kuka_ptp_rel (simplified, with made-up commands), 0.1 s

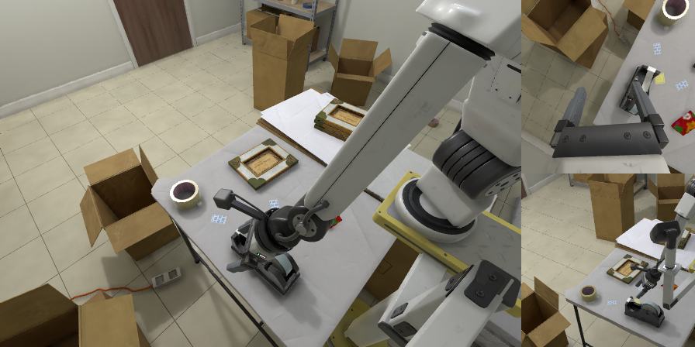R joints -63 18 140 -124 20 -29, 332 313 316, 50 34 -80, 55 -84 -2, 68. Camera 165 425 763, 46 -46 -76, -71 -70 0

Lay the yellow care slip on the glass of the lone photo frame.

GRIP(57.2)
